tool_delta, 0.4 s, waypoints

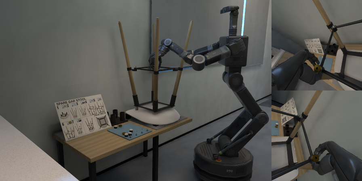R 181 220 2290, 1 100 4, -100 1 7, 26, tips 16 30 123, 25 71 125, 6 72 125, -9 40 64, -22 40 57. L 170 219 1944, 1 100 -3, 100 -1 4, 28, tips 16 -28 124, 24 -71 125, 5 -70 125, -10 -41 64, -21 -39 58. Base. Camera 1266, 0 21 98, 100 0 0

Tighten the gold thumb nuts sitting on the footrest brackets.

R500502499498500434502t500495501i500500500m500495500r499500502l501499503 L500499500500499433496t499500500i500505500m501504500r500500502l500500502 B500499501
